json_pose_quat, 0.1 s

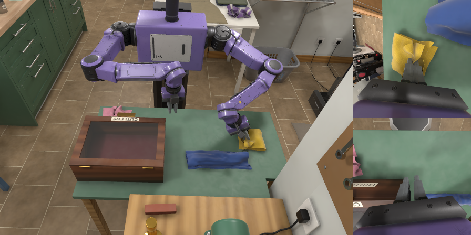R 403 17 122, 0 0 -100, -18 98 0, 15. L 474 366 27, 0 58 -81, 0 -81 -58, 3. Base. Camera 1200 9 931, -68 2 -73, -1 100 4
{"right": {"position": [0.403, 0.017, 0.122], "rotation": [0.001, -0.091, 0.996, 0.001], "gripper": 0.015}, "left": {"position": [0.474, 0.366, 0.027], "rotation": [0.307, -0.952, -0.002, 0.000], "gripper": 0.003}, "base": [0.000, 0.000, 0.000]}

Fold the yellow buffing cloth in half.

{"left": {"position": [0.475, 0.363, 0.028], "rotation": [0.298, -0.955, -0.001, 0.001], "gripper": 0.009}}
